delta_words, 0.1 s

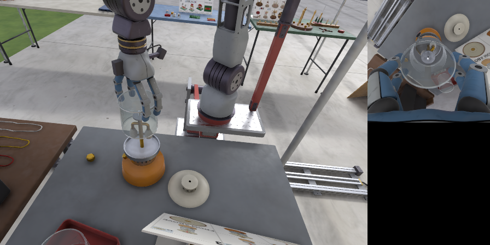R -97 328 440, 1 100 1, 71 0 -70, 92, tips 18 -56 147, 18 52 147, -18 52 147, -18 -55 147. Base. Camera 623, 5 66 75, 100 -8 0

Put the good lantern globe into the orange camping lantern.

R down 37 tipaway 0 close 15t500511501i500479500m500478500r500524500 B500500500
